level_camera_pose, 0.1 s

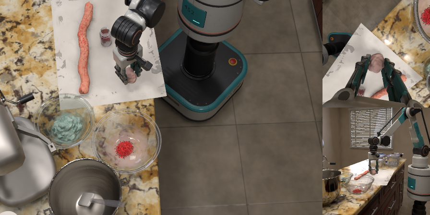R -52 1438 800, 0 100 0, -80 1 -60, 41. Camera 1537, 4 91 42, 100 -4 0
R487860450500600500420501440041

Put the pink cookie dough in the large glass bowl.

R487851442500600500420500440041
